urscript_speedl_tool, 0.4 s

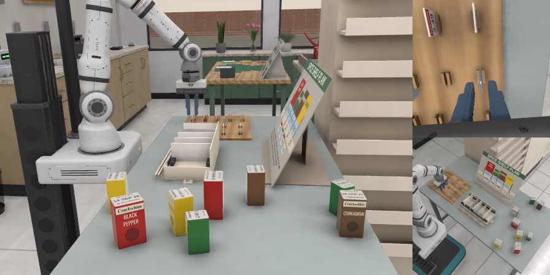R -61 349 1447, 0 100 0, -100 0 8, 18. Base. Camera 418, -1 30 95, 100 2 0

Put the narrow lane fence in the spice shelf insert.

speedl(in_tool([-0.001, -0.001, 0.060, 0.00, 0.00, 0.00]), a=5)
rq_move(214)
set_base([0.000, 0.000, 0.000])
